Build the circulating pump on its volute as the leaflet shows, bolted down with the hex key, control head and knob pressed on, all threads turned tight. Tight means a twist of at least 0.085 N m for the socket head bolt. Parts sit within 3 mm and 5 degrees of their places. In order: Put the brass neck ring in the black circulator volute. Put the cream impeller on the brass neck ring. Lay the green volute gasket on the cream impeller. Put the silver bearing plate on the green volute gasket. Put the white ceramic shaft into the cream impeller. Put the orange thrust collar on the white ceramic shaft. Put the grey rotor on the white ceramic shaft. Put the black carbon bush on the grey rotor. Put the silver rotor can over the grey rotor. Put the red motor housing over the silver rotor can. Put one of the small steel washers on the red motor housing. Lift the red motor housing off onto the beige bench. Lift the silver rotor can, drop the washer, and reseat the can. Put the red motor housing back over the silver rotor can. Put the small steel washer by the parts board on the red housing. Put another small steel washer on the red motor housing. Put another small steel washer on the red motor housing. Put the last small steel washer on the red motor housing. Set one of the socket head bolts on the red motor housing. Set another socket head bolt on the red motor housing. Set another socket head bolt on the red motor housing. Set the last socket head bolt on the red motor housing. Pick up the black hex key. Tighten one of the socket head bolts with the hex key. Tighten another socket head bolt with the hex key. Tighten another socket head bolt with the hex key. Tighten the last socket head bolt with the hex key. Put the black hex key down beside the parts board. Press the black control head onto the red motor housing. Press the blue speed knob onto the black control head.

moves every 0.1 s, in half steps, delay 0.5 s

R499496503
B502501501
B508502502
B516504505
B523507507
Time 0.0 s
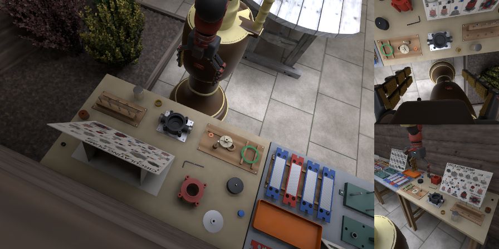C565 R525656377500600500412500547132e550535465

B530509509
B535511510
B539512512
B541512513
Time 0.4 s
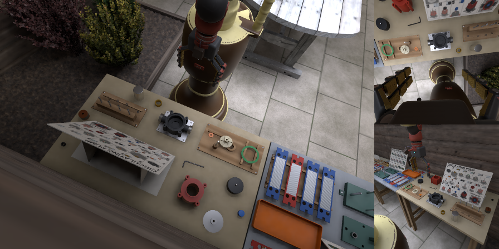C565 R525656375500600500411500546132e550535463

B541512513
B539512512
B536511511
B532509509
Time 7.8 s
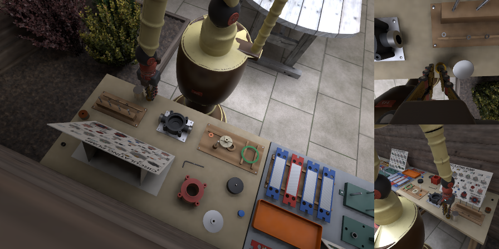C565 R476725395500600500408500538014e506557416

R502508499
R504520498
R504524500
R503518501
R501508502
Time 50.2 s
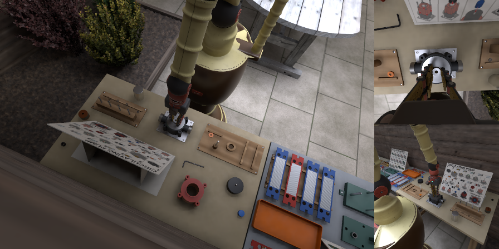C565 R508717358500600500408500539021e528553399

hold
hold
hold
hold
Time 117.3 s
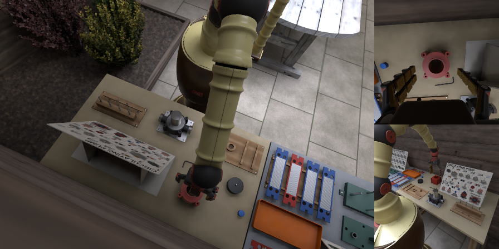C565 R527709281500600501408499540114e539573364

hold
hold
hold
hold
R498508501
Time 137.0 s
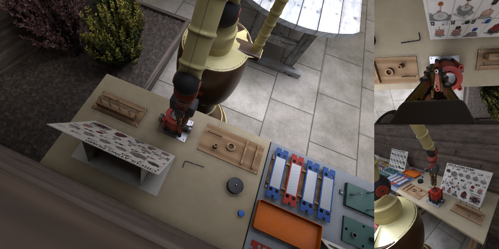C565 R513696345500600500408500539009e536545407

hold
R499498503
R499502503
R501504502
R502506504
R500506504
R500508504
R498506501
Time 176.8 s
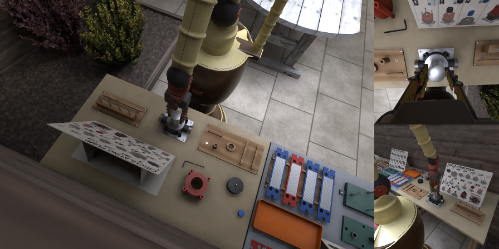C565 R507706358500600500408500539047e532547407

hold
R501498502500500500511
hold
hold
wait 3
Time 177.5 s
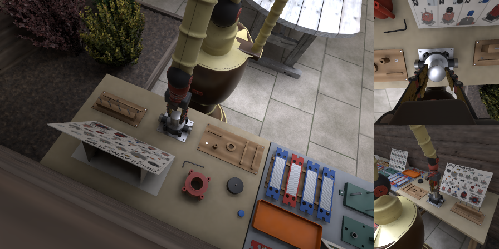C565 R507706358500600500408500539047e532547407

hold
hold
hold
hold
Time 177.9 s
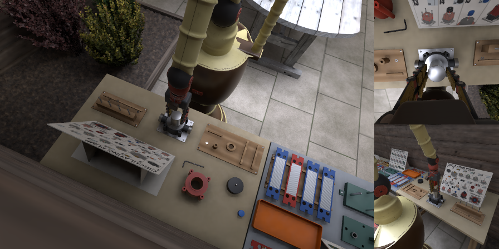C565 R508706358500600500408500539057e532547407

hold
R499482503
R500466500
R503450492
R508448480
R518460445
R528478411500500500540
R536498388500500500540
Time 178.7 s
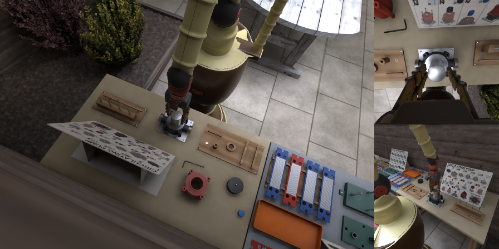C565 R508705358500600500408500539058e532547407

R538508383499502498540
R539516385499500498540
R538520387497500499540
R537526390497500499540
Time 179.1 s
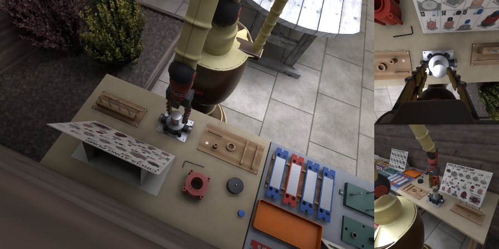C565 R510696352499600500408500539058e535544411

R537532390497500499540
R535534391497500499532
R533538395
R528534411
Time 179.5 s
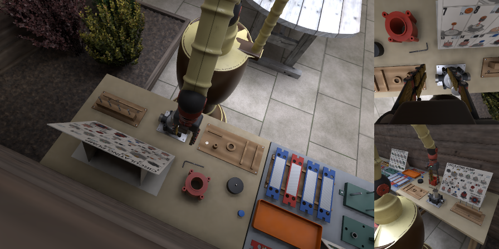C565 R517698328499600501408499539065e537550395

R522530430
R515520456
R508510476
R502502490
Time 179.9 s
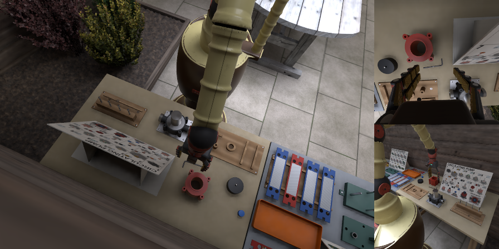C565 R525705304499600501408499539099e539561377

hold
hold
hold
hold
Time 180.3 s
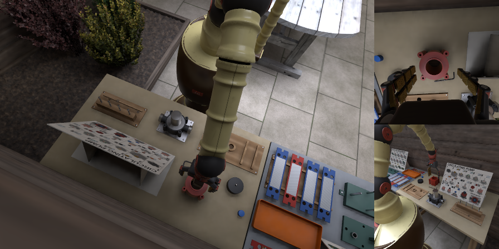C565 R530712288499600501408499539114e541571366

hold
hold
R499508503499502498500
R502520504
R500534504
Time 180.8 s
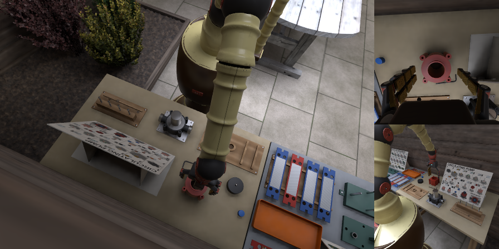C565 R531712287499600500408500539114e541572365

R499538503
R499534503
R499522503
R499508503
R499500503
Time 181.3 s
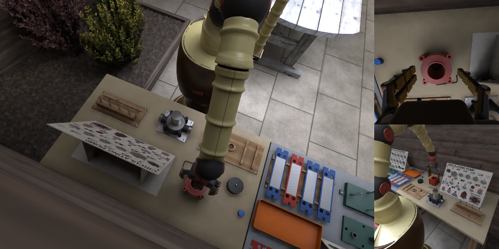C565 R531716287500600500408500540114e540573364

hold
R499496503500500500470
hold
hold
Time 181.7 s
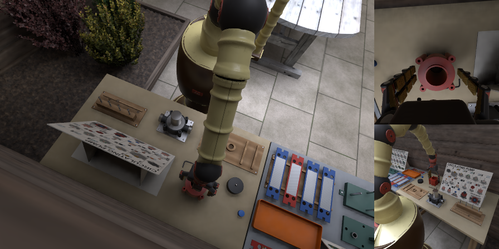C565 R531722287500600500408500540114e540577361

hold
hold
hold
hold
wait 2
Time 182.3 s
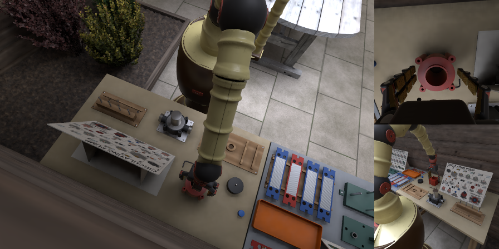C565 R531723287500600500408500540114e540578361

hold
hold
hold
hold
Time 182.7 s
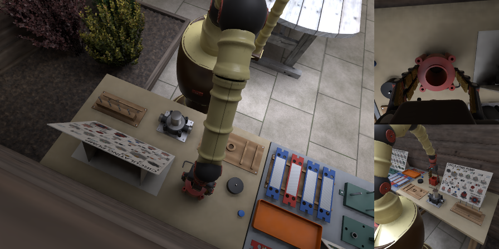C565 R531723287500600500408500540092e540578361

hold
R499480503
R498460505
R495422512
R490392528
R482374555
R475382577
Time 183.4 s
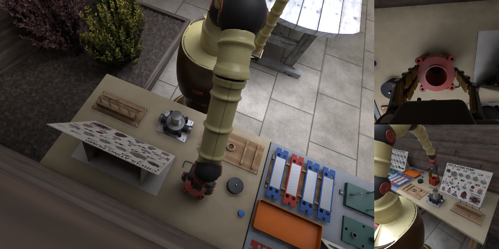C565 R531723287500600500408500540092e540578361

R467402592
R464424603502498499500
R461440611
R461450618
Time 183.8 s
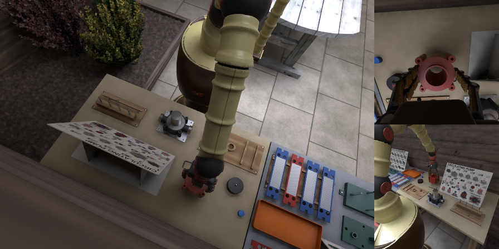C565 R530711289500600500408500540092e540569368

R461462623
R459472623
R458486622
R459494619
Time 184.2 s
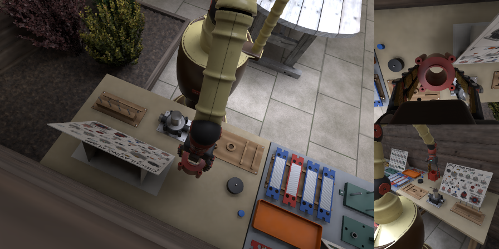C565 R524693308501600499408501539092e539553386

R464502603
R472506585
R482504557
R489500535
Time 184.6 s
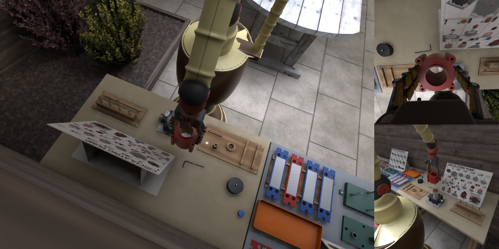C565 R516686332501600499408501539092e538543406

R492494515
hold
R499490503
hold
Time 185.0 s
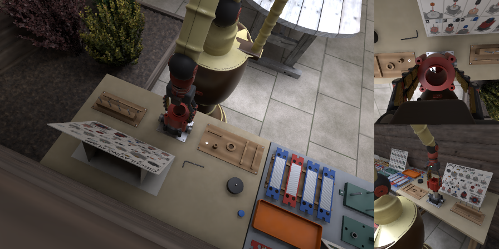C565 R509688353501600499408501539092e538540418

hold
hold
hold
hold
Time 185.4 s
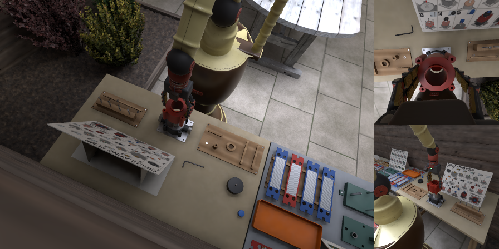C565 R508689358501600500408501539092e538540419

R498492501
R499496503
R499500503
R499500503
R499500503501500502500
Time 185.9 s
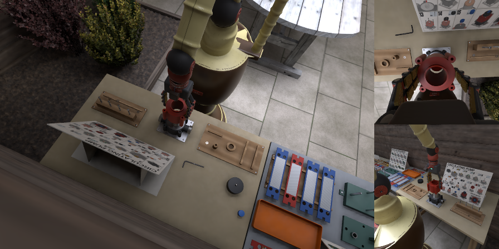C565 R508689358501600500408501539092e538540420

R499500503
R501502502
R500502500
R499502503
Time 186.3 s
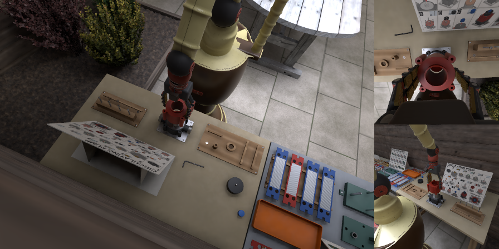C565 R508691358501600500408501539092e537540419

R499500503
R500500504
R499502503
R499502503
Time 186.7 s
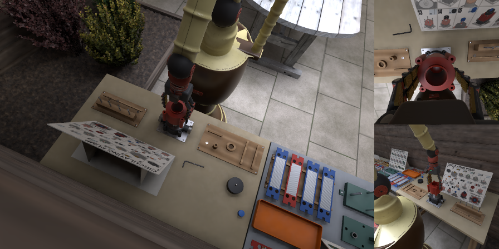C565 R508693358500600500408500539092e537541417

R499502503
R499500503
R499500503
R501500502
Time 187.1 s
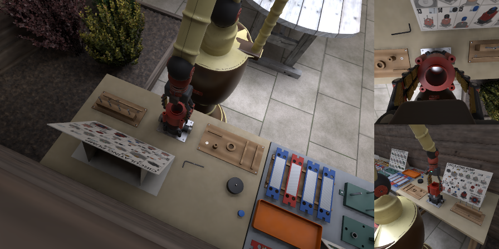C565 R508695358500600500408500539092e536542415

R501502502
R499502503
R499502503
R499500503
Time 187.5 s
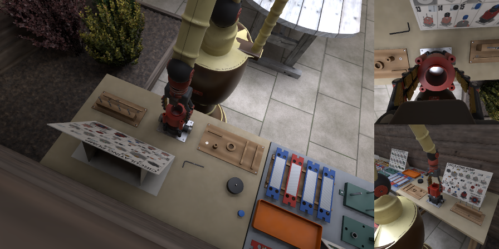C565 R508698358500600500408500539092e535543413

R499500503
R499500503
R499502503
R501502502
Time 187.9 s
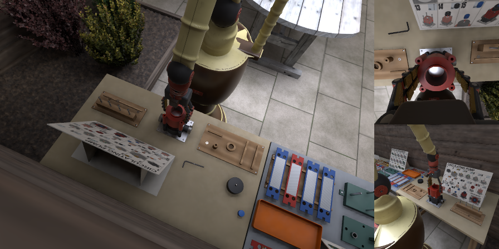C565 R508700358500600500408500539092e534544412

R501502502
R499500503
R499500503
R499500503
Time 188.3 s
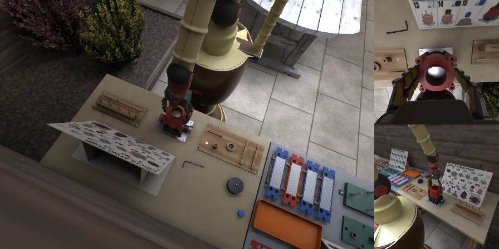C565 R508703358500600500408500539092e533545410

R499502503
R498500501
R499500503
R501500502
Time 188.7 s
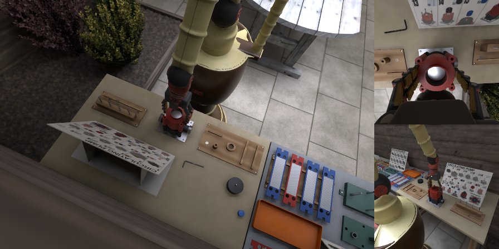C565 R508705358500600500408500539092e532547408

R502498504
R499490503
hold
hold
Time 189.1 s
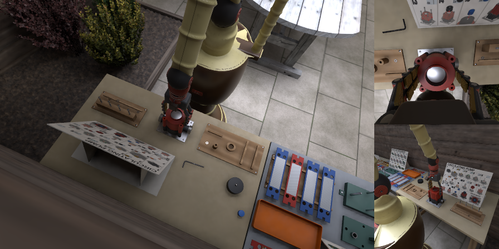C565 R507707358500600500408500539092e532548407

hold
hold
hold
R502498504500500500511
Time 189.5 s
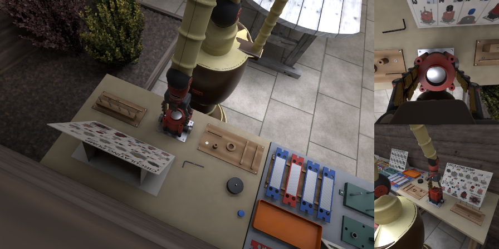C565 R507708358500600500408500539092e531548406

hold
hold
R502496504500500500500
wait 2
R499498503
hold
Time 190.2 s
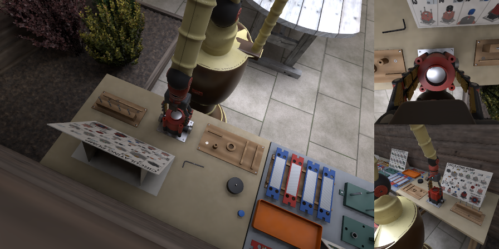C565 R507708358500600500408500539092e531548406

hold
R499498503
hold
hold
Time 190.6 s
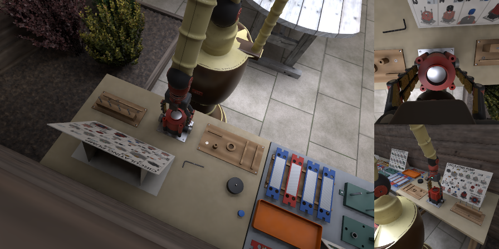C565 R508708358500600500408500539103e531548406

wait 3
R499482503
R499462503
R503436501498504501500
R508424498500510500500
R523430488500528500500
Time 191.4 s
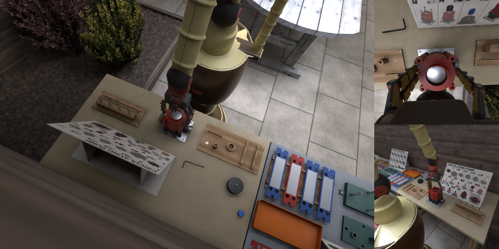C565 R508708358500600500408500539103e531548406

R540452477500550500460
R553476468501566497460
R560494464501574497460
R562512463499578498500
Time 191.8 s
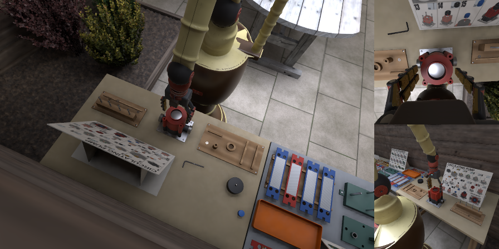C565 R508699358500600499409500541103e534545411

R563526465499578498460
R561542466498576496460
R561556466496576497462
R559572467497576499500
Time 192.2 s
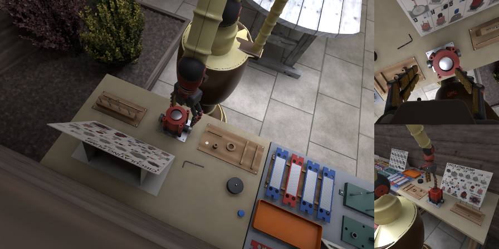C565 R517691352500600500430500572103e540541416

R557582467497574499500
R549580472496562497500
R537570480496546497500
R524550490496530497500
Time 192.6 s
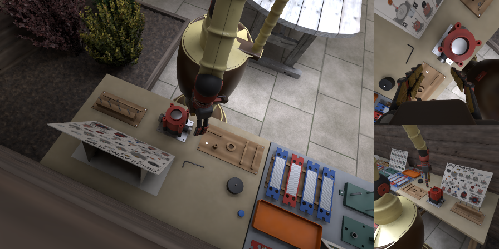C565 R530698344499600501479499598075e542544408

R513532495499518498500
R504512500
R501502502497502499500
hold
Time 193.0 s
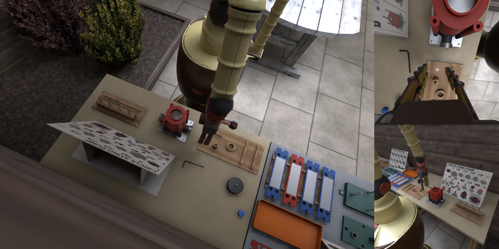C565 R541714337499600501527500596050e546553392

hold
R498496501
hold
hold
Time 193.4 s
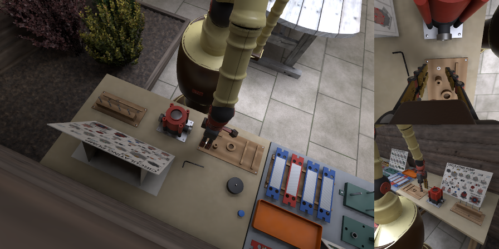C565 R544720336500600501538500592050e547559386

hold
R494502494
R491508487
R492520489502500499500
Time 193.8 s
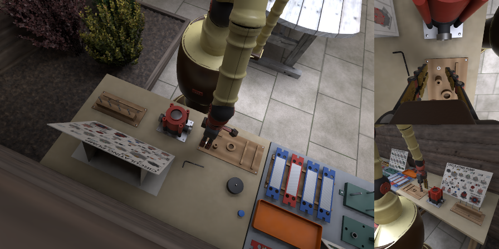C565 R544720336500600500538501592050e547558386

R496530497
R498530501
R500522504
R499508503
hold
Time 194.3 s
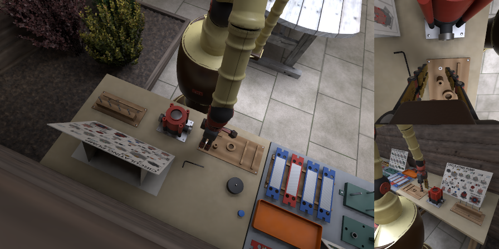C565 R543721334500600500538501592050e546560385

hold
hold
R499498503
R499500503
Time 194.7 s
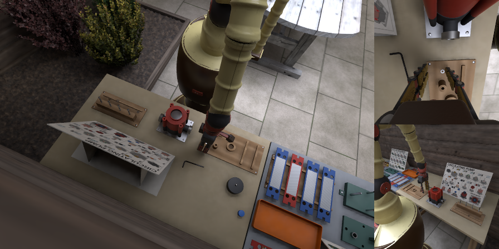C565 R543728334500600501538499592050e546564380

R499502503
R498504501
R499504503
R499504503
R499496503
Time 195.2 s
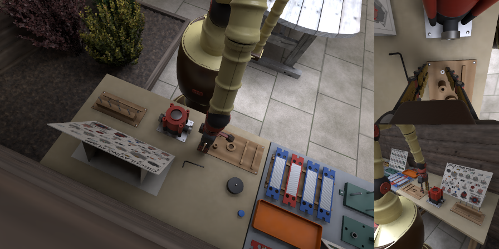C565 R542728334500600500538500592050e546564380

hold
hold
R499498503
hold
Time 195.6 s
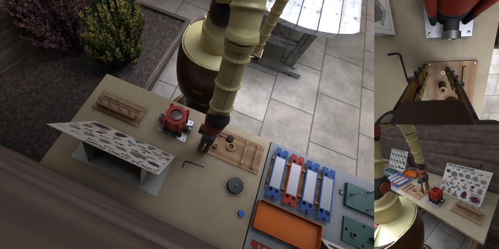C565 R542729334500600500538500592050e546565379

hold
R501498502
R500500500
R498500496
R497500495
R495500491
R494500489
R493500488
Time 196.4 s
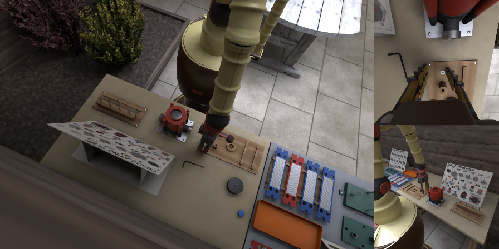C565 R542729334500600500538500592050e546565379

R493500490
R492500489
R494502489
R494502489
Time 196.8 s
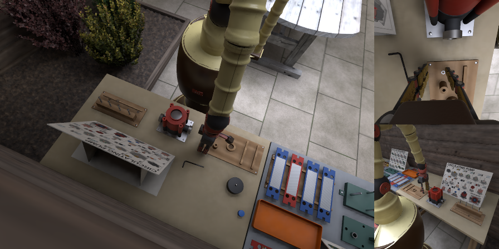C565 R542729333500600501538499592050e545566378

R493500488
R493500486
R493500486
R492500489
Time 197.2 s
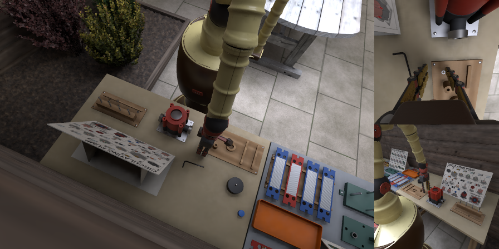C565 R541729330501600501538499592050e545566377

R493500490
R492500489
R493500488
R493500488
